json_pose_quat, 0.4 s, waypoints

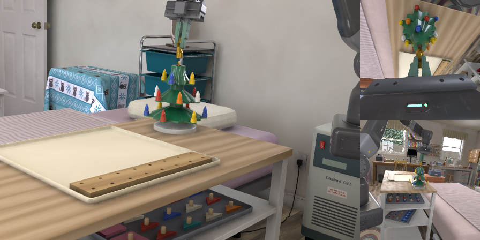R 625 189 1055, 3 25 -97, -99 12 0, 7. Base. Camera 192 1570 1158, 28 -93 -22, -95 -30 6
{"arm": {"position": [0.625, 0.189, 1.055], "rotation": [0.095, -0.659, 0.742, 0.083], "gripper": 0.007}, "base": [0.000, 0.000, 0.000]}

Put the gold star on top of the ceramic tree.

{"arm": {"position": [0.625, 0.189, 1.045], "gripper": 0.006}}
